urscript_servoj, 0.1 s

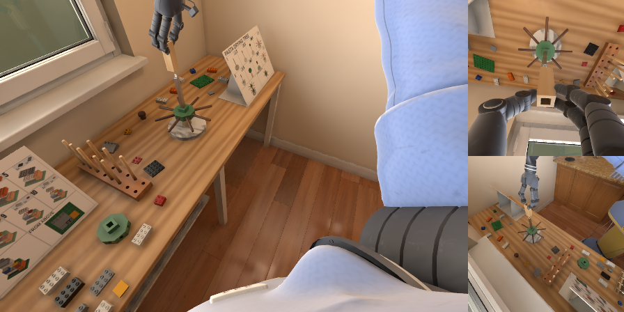R joints 118 33 -106 88 -69 19 15, 918 -131 397, 25 26 -93, -69 72 1, 26, tips 0 -25 176, 15 24 178, -15 23 178. Torso joints 587. Base. Camera 128 -36 689, 59 -26 -76, -40 -91 0
servoj([2.0602, 0.5831, -1.8431, 1.5402, -1.2074, 0.3307, 0.2700])
rq_move(211)
set_thumb([0.000, -0.025, 0.176])
set_index([0.015, 0.024, 0.178])
set_middle([-0.015, 0.023, 0.178])
set_torso([0.587])
set_base([0.000, 0.000, 0.0000])

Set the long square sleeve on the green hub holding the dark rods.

servoj([2.0548, 0.5863, -1.8434, 1.5423, -1.2045, 0.3247, 0.2731])
rq_move(236)
set_thumb([0.000, -0.004, 0.167])
set_index([0.015, 0.008, 0.172])
set_middle([-0.015, 0.005, 0.172])
set_base([0.000, 0.000, 0.0002])
